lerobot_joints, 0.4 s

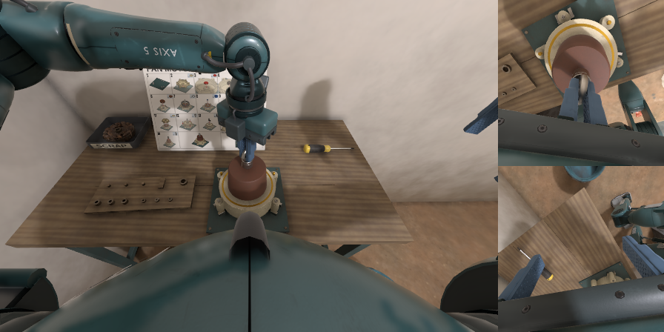R joints 134 87 -103 119 -71 114 -33, 309 -389 296, 1 2 -100, -94 35 0, 110. L joints 108 17 -98 102 -74 84 -132, 392 6 197, 0 0 -100, -58 -81 0, 9. Torso joints 390. Base. Head 0 50. Camera 106 0 494, 64 0 -77, 0 -100 0
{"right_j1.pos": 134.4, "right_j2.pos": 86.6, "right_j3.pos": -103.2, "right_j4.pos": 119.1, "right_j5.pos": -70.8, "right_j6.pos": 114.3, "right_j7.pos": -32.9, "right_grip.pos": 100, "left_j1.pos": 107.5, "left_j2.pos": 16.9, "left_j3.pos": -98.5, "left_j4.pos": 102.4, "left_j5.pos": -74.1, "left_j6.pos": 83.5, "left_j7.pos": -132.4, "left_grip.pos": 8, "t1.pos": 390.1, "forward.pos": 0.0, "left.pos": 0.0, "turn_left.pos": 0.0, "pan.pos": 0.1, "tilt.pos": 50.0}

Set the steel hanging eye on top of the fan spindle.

{"right_j1.pos": 134.4, "right_j2.pos": 86.6, "right_j3.pos": -103.2, "right_j4.pos": 119.1, "right_j5.pos": -70.8, "right_j6.pos": 114.3, "right_j7.pos": -32.9, "right_grip.pos": 100, "left_j1.pos": 105.9, "left_j2.pos": 16.9, "left_j3.pos": -97.6, "left_j4.pos": 102.3, "left_j5.pos": -75.4, "left_j6.pos": 84.1, "left_j7.pos": -145.3, "left_grip.pos": 48, "t1.pos": 390.0, "forward.pos": 0.0, "left.pos": -0.2, "turn_left.pos": 0.0, "pan.pos": 0.1, "tilt.pos": 50.0}
